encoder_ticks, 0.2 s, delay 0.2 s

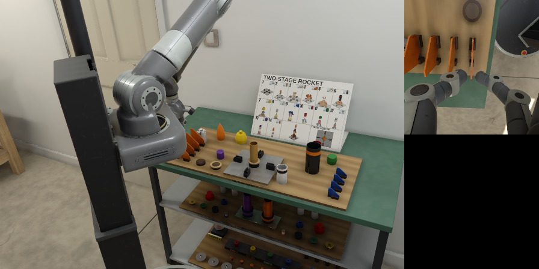R joints -21 56 48 127 -92 45 -102, 232 368 128, 0 0 -100, -76 -65 0, 13, tips 0 -20 176, 30 122 159, 0 17 178, -30 125 157. Torso joints 907. Base. Camera -65 -970 912, 26 83 -50, 94 -34 -9
1807,2687,2594,3492,1001,2562,889,13,0,-20,176,30,122,159,0,17,178,-30,125,157,907,0,0,2048

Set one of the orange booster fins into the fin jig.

1778,2726,2550,3476,946,2538,939,13,0,-19,176,30,125,156,0,17,178,-30,124,157,907,0,0,2048
